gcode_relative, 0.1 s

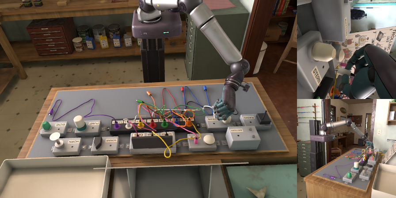R 672 262 992, 15 -73 -66, 98 17 3, 3, tips 18 33 107, 18 57 108, 7 45 63, -10 42 56, -22 42 51. Base. Camera 1318 32 1708, -73 -5 -68, 0 100 -6

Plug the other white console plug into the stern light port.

G91 G1 X-0.2 Y-0.3 Z-0.7 A0.0 B0.0 C0.0 S0.0
